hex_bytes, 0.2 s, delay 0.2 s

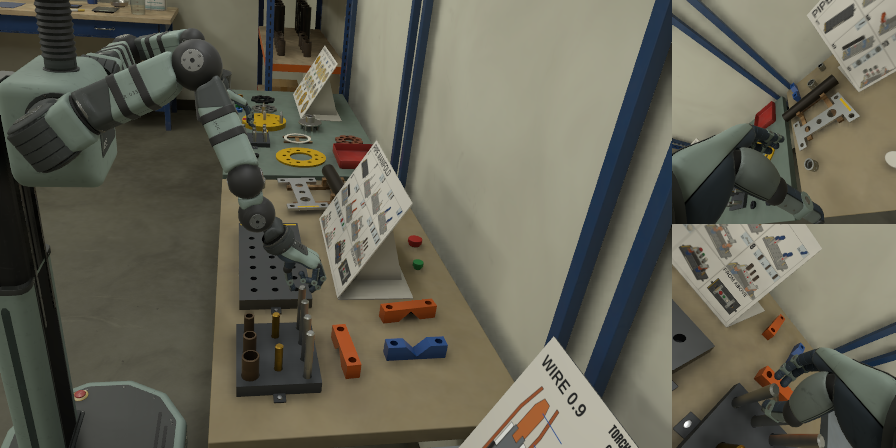R -15 670 994, 0 100 1, 99 -1 15, 27, tips 12 20 105, 20 59 105, 5 59 105, -8 34 56. L -255 556 1661, 0 100 0, -83 0 -56, 81, tips 13 10 103, 18 -89 104, 3 -89 105, -11 -90 102. Base. Camera 808, 4 46 89, 100 -8 0

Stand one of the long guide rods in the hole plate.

80780183780C8017FECB78008338008007DA8008007DA800800800800800800800800800800000800800800800800800800800800800800800800800800
